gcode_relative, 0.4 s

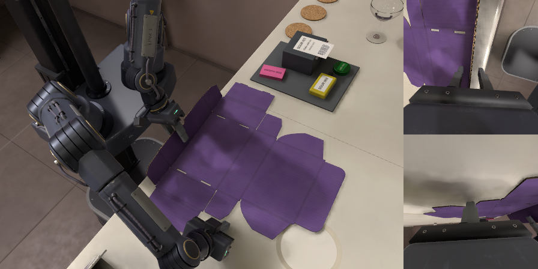R 611 -195 21, 0 72 -70, -100 0 0, 0. L 347 -31 41, 39 1 -92, -92 -4 -39, 35. Base. Camera 862 -509 940, -40 46 -79, 82 56 -10

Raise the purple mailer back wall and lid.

T2 G91 G1 X-0.2 Y0.0 Z0.5 A0.0 B0.0 C0.0 S0.1
